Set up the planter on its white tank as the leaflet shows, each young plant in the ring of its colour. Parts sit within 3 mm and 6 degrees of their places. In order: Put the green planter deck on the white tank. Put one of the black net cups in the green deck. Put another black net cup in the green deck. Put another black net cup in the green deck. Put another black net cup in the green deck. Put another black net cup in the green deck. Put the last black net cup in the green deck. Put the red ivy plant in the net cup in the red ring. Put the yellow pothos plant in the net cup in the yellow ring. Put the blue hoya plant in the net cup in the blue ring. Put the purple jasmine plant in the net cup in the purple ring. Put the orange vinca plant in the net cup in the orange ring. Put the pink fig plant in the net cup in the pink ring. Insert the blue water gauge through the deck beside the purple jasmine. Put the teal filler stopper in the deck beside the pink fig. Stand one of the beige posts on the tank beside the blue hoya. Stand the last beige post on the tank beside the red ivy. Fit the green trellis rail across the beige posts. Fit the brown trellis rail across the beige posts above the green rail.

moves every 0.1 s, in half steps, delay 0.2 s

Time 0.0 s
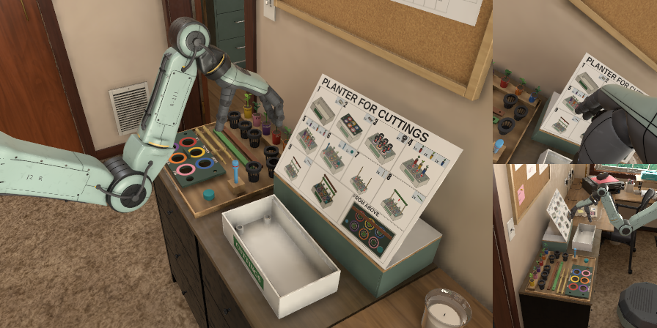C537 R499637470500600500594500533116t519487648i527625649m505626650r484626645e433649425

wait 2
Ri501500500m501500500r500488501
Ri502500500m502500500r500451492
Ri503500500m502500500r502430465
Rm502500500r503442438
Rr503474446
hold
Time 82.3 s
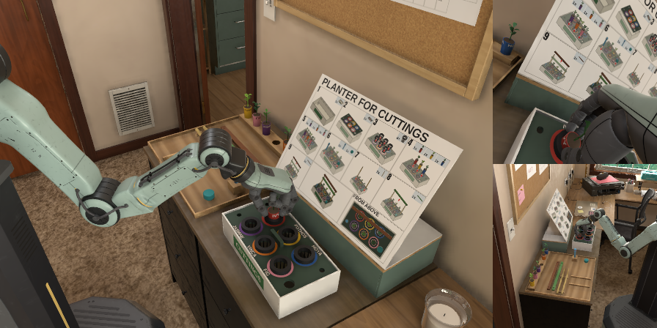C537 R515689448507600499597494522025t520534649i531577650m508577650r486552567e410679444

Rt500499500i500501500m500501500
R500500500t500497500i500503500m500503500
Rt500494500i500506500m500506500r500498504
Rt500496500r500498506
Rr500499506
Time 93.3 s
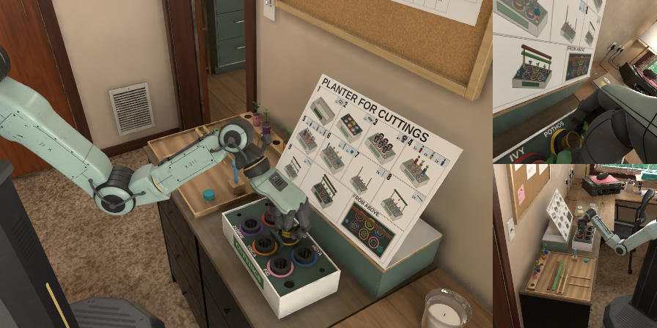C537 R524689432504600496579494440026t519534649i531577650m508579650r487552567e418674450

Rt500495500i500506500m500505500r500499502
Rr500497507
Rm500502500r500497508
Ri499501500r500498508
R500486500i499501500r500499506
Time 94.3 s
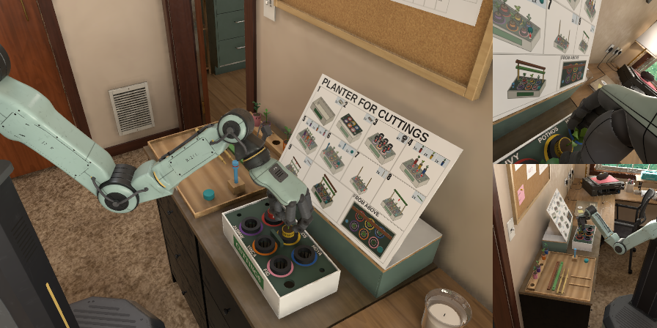C537 R524679432504600496579494440037t519529649i531584650m508584650r487549579e422671450

R490456554
R486478579498498498500
R482494594498498498500
R481502602498498498500
R481502602497498496500
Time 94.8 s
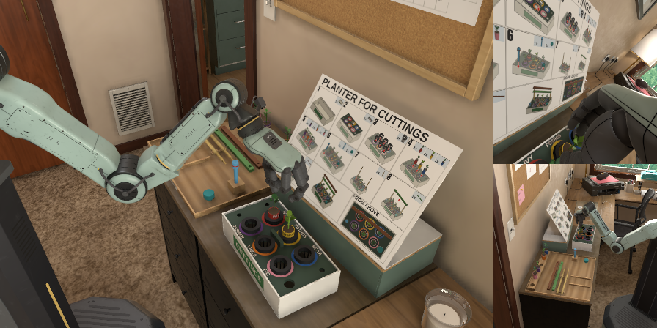C537 R521669449507599493580490441037t519529649i531584650m508584650r487549579e423670458

R479500600
R477498601500498498500
R479498602500496498500
R479500602500496498500
R481500600499498496500
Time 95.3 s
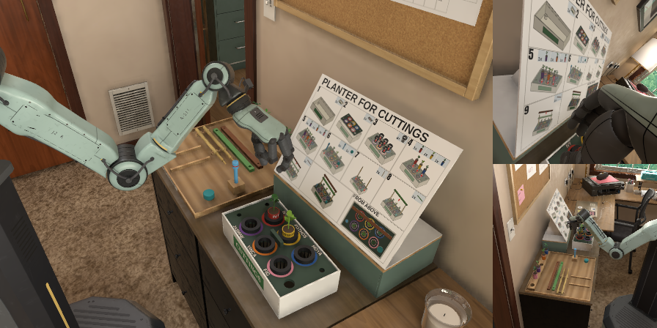C537 R515669477511599491581486443037t519529649i531584650m508584650r487549579e419671472

R491504600
R503510601498498500500
R523516598498496502500
R540522589502496502500
R555524573505496503500
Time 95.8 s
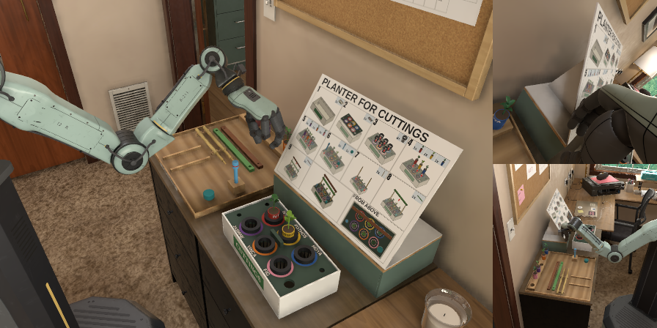C537 R514671504512599489582484445037t519529649i531584650m508584650r487549579e418666486

R567526553505496505500
R571526540507498505500
R569524532509498505500
R564522525509498505500
R551516515507498503500t500499500
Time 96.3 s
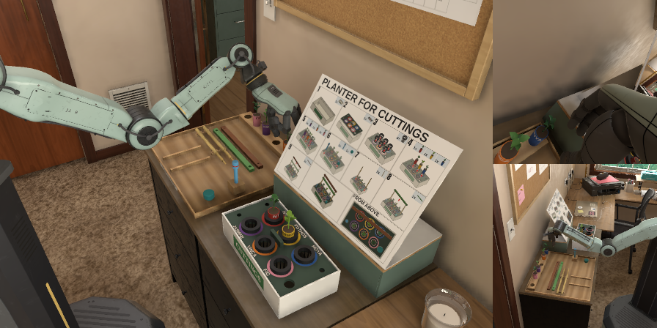C537 R531679520506600493584491446037t519529649i531584650m508584650r487549579e430651493

R533510507504498501500
hold
R504500499
hold
hold
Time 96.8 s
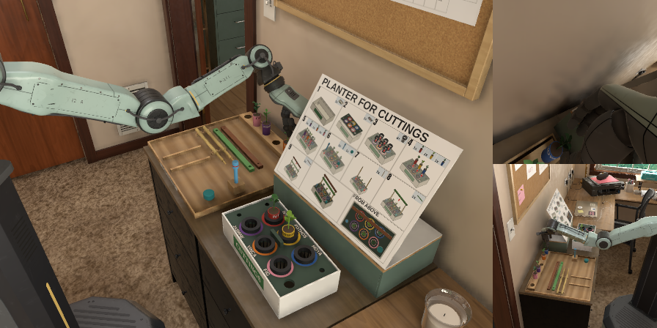C537 R538681523504600496584495447037t519528649i531584650m508584650r487549579e435643494

R504516497
R506534499
R504552499502500500500
R502560500
R500552498
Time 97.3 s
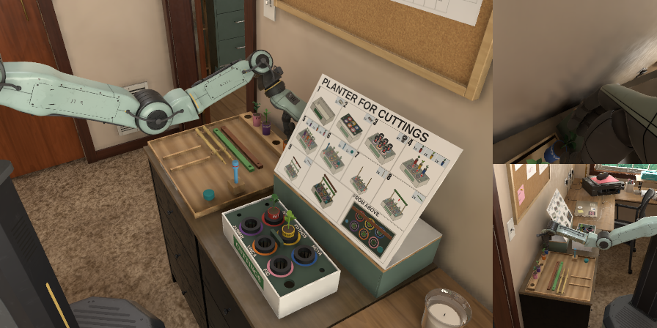C537 R539688522504600497584495447037t519528649i531584650m508584650r487549579e435644494

R500534500t501502500i500499500m500498500
R500518500t501505500i500495500m500495500
Ri500492500m500495500
Rt500504500i500495500m500495500
Rt500504500i500495500m500495500
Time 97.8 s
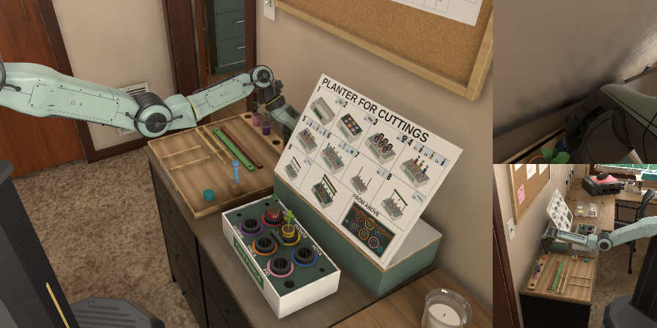C537 R539697522504600497584495447029t520532649i531580650m508580650r487549579e434645493

hold
Rt500502499i500499499m500499499
Rt500506498i500499499m500498498r500500498
R500490500t500510497i499497499m500496498r500500496
R500478500
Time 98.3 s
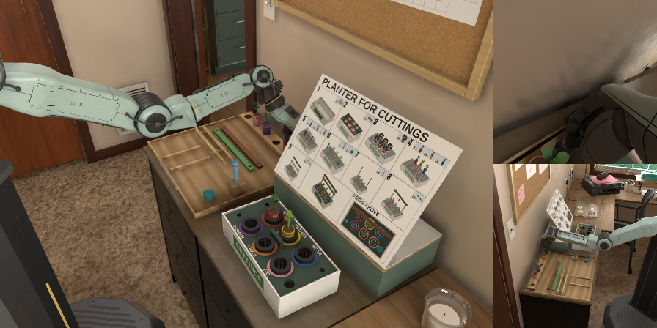C537 R539697522505600497584495447024t520534648i531576649m508577650r487549579e434645493

R500468500i499496499r500500497
R498462498m500495498r500500497
R483458494496500499500r500500497
R468456487493502497500t501506499m500495499r500501497
R453458481493502497500t500505499i500497499m500496499r500501497
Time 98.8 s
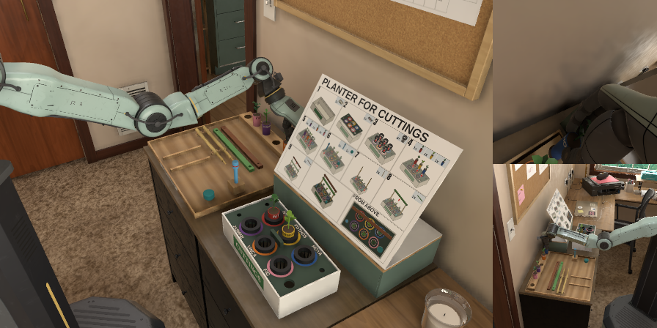C537 R538688522505600496584494447023t520535648i530576649m508577649r487549573e434646493

R442460474493502497500t500507499r500501497
R434462467494502499500t500509498i500497499m499495498r500501497
R431462458494500501500
R431462446494500501500i499496499r500501498
R443462428496502503500r500501499
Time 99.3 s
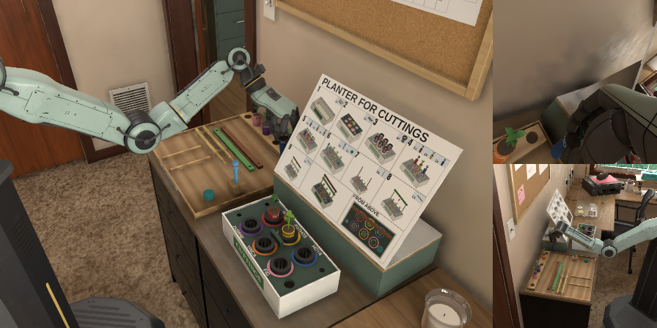C537 R522676513509599491583488446023t520535648i531576649m508577650r487550569e424659489

R458464411497502507500
R479472400499500508500
R498480393501500506500
R516488392
R529498395502500502500
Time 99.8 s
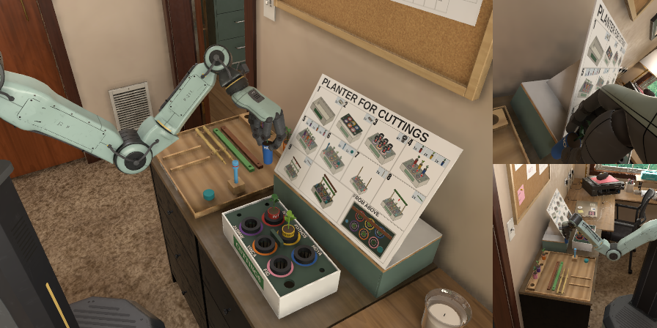C537 R513668489506599491584490446023t520535648i530575649m508577649r487551568e421667478

R537502397502500500500
R541504397502500498500
R543504398502500498500
R542506399504500497500
R537506397
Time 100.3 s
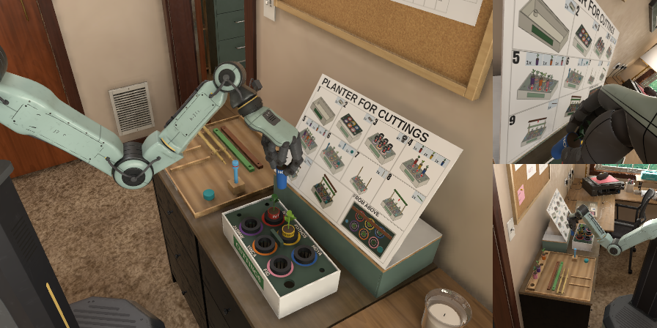C537 R524668461505600493584492446023t520535648i530575649m508577649r487551568e426666463

R533506396502500498500
R527508395502498498500
R521510394504498497500
R509512400502500500500
R501514409502500502500
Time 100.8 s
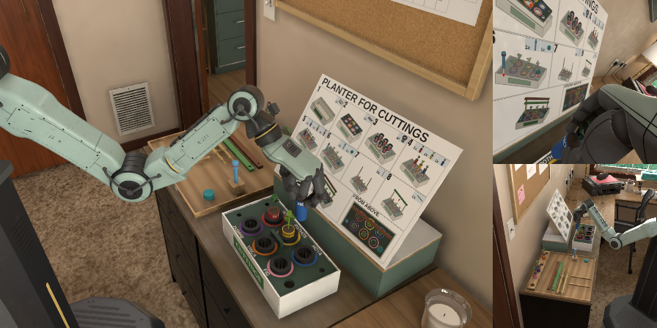C537 R533671432506600496584493447023t520535648i530575649m508577649r487551568e430664448

R494512434
R494508458500500500500
R495504482
Rt500506499i500498500m500497499
hold
